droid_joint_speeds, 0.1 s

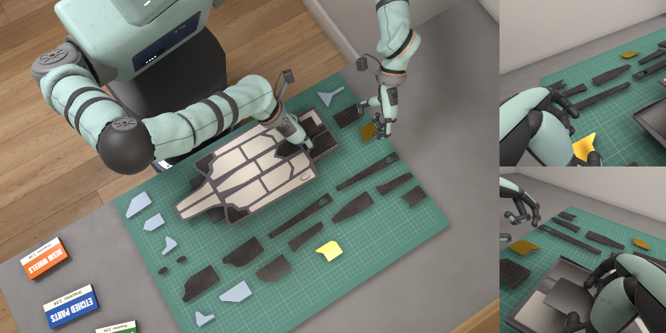R joints 137 31 -104 109 -130 60 -53, 502 132 68, -4 51 -86, 98 -14 -12, 23, tips 13 15 91, 13 63 92, 5 38 54. L joints 73 90 -53 106 117 -49 44, 588 257 65, -10 -49 -87, -98 18 2, 31, tips 12 -9 91, 13 -70 92, 5 -36 62. Torso joints 104. Base. Camera 698 -192 1016, -21 17 -96, 63 77 0

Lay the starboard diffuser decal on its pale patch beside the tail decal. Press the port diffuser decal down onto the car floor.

[-0.01, -0.26, 0.04, -0.11, -0.04, 0.10, 0.12, 0.90, 0.000, 0.000, 0.000, 0.000, 0.000, 0.000, 0.000, 0.000, 0.000, -0.19, -0.09, 0.00, -0.16, -0.01, 0.16, -0.31, 0.61, 0.000, 0.000, 0.000, 0.000, 0.000, 0.000, 0.000, 0.000, 0.000, 0.000, 0.000, 0.000, 0.00]
